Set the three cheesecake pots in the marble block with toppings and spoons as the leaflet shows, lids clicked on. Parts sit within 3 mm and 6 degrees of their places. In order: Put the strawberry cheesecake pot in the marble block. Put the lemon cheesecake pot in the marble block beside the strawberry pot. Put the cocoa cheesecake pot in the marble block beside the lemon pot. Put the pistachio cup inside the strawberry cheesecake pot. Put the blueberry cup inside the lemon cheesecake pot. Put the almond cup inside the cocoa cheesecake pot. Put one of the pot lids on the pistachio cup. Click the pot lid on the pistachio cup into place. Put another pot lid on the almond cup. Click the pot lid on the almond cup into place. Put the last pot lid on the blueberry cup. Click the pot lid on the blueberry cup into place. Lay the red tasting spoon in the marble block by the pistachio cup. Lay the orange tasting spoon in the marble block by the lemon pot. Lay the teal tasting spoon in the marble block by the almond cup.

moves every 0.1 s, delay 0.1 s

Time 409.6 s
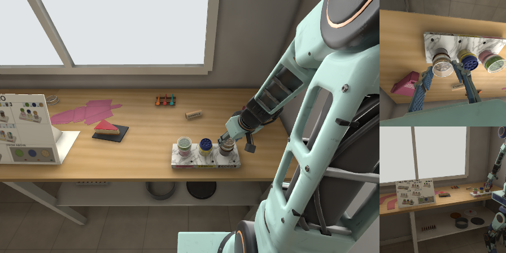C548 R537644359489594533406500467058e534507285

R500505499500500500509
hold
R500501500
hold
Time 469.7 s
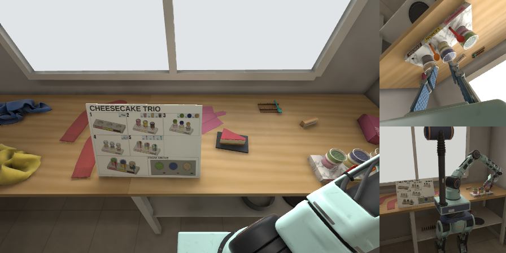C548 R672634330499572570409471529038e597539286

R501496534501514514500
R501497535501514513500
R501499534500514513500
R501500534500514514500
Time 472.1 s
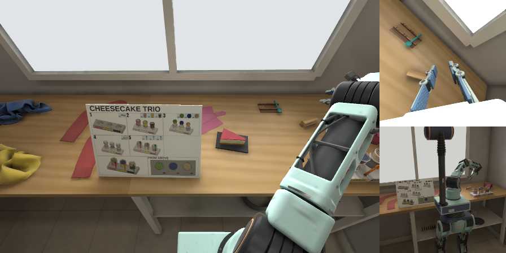C548 R659632415499571571556442559038e587563321

R473500520500514514500
R471499519500513514500
R470500517499513513500
R470502517499514514500
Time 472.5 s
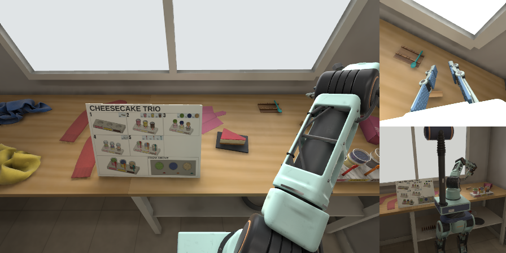C548 R647632424499571571578456545038e579559326

R471503517500514513500
R471506516500513513500
R471507516500513514500
R472510516500513514500
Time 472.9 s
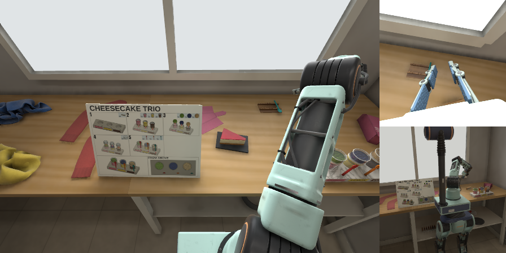C548 R634634431500571571592473527038e570556329

R474516514500513513500
R477522513499513513500
R484526509499512512500e491512510
R490528506500510510500
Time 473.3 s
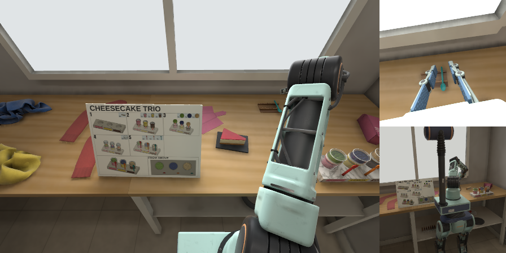C548 R624641437500571571599493508038e564557333

R496527502500506506500
R499522501
R500514500
R500507500
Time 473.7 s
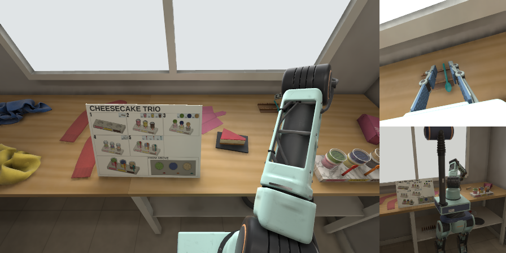C548 R622652438500571570600500500038e564563335

R500503500
hold
hold
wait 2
R500507499500501500484
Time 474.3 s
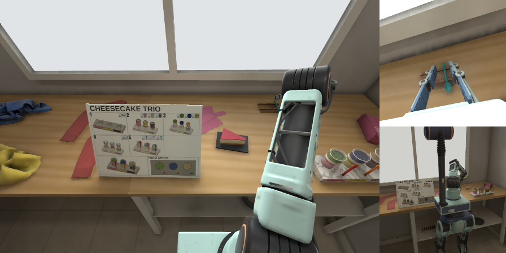C548 R622653438500571570600500501038e565564336

R500514498
R500520498500501500500
R501521498500501500490
R500518499
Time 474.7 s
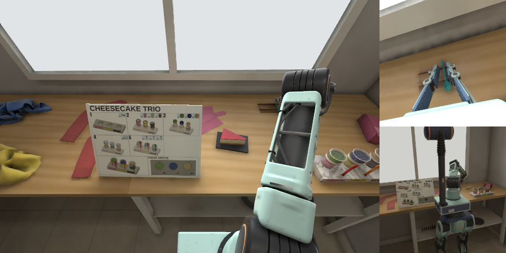C548 R622658438501571570600500499022e565566336

R499513500
R500506500
hold
hold
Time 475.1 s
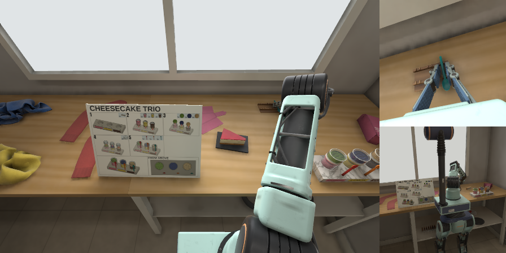C548 R622664437501571570600500499018e566569336

R500500500500500500489
hold
hold
hold
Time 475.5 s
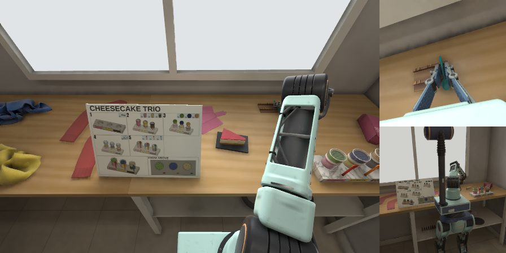C548 R622664437501571570600500499009e567569336

R499500500500500500497
hold
hold
hold
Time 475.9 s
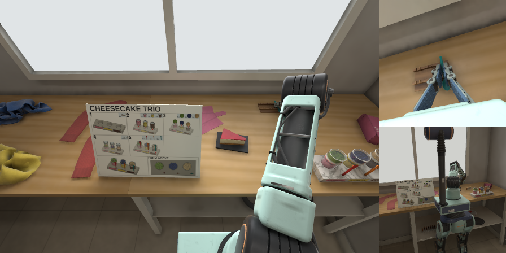C548 R622664437501571570600500499007e566569336

R500485500
R500470500
R500462500500496496500e490480497
R500462499500492492500
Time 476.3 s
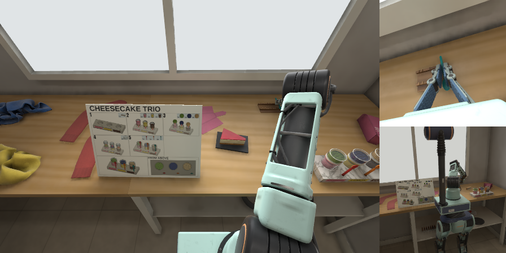C548 R622658437501571571600500499007e565565336

R500463500500489489500
R501465499500487487500
R503467497500486486500
R505468493500487487500
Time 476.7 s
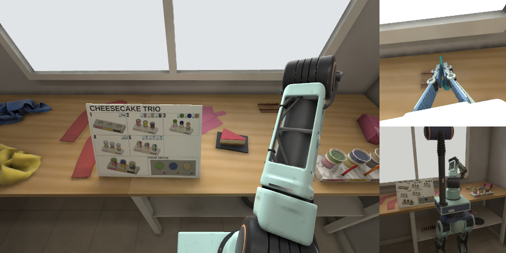C548 R622642437501571571598484514007e562556334

R509472486500487487500
R513477480500486486500
R516482477500486486500
R517486474500486486500
